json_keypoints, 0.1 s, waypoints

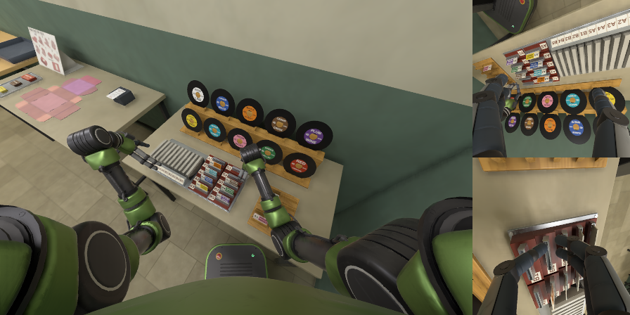R 493 -48 105, -21 23 -95, -82 48 30, 11, tips 0 -15 145, 12 14 147, -12 14 147. L 502 363 315, 16 -42 -89, 82 56 -12, 126, tips 0 75 145, 12 -74 147, -12 -74 147. Base. Camera 105 0 878, 56 -1 -83, -2 -100 0
{"right": {"points": [518.8, -75.5, 219.0, 506.0, -55.2, 100.4, 480.2, -40.2, 109.9], "thumb": [0.0, -14.6, 145.2], "index": [11.5, 13.9, 146.9], "middle": [-11.5, 13.8, 146.7]}, "left": {"points": [482.6, 413.3, 421.7, 561.6, 403.9, 305.9, 442.3, 321.5, 323.3], "thumb": [0.0, 75.2, 145.4], "index": [11.5, -74.1, 146.5], "middle": [-11.5, -74.1, 146.5]}, "base": [0.0, 0.0, 0.000]}

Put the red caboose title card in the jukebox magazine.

{"right": {"points": [459.2, -148.9, 207.5, 446.9, -129.7, 88.7, 421.6, -115.1, 97.6], "thumb": [0.0, -14.7, 145.1], "index": [11.5, 13.2, 147.0], "middle": [-11.5, 13.2, 146.7]}, "left": {"points": [482.4, 413.8, 421.3, 561.5, 404.3, 305.6, 442.6, 321.2, 323.4]}, "base": [0.0, -0.3, 0.000]}
